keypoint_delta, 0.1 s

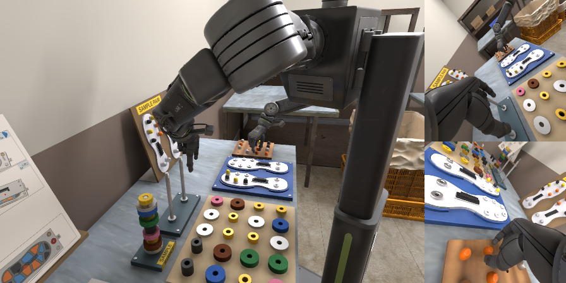R 197 536 1114, 0 100 0, -83 0 -56, 13, tips 13 21 104, 13 57 105, 5 36 62, -8 34 55, -18 33 50. L -63 334 631, 0 100 0, -14 0 -99, 38, tips 13 -5 104, 12 -73 105, 5 -36 63, -9 -33 55, -18 -33 50. Base. Camera 572, -1 40 92, 100 3 0

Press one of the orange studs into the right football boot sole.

R499510500495500495509500504t500506499i501494499m500500500r500500500l500500499 L500500500501500505500500496t500501500i500499500m500500500r500500500l500500500 B500500500
